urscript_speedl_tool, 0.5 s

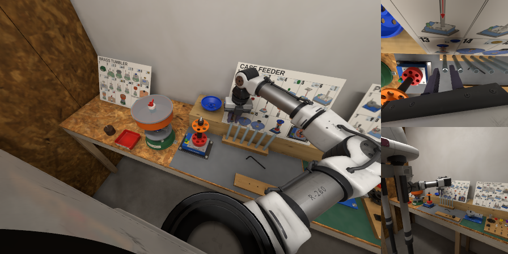R 206 497 461, 0 100 0, 99 0 -11, 25. Base. Camera 670, 0 77 64, 100 0 0

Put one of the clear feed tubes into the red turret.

speedl(in_tool([0.000, 0.000, 0.045, 0.00, 0.02, 0.00]), a=5)
rq_move(198)
set_base([0.000, 0.000, 0.000])
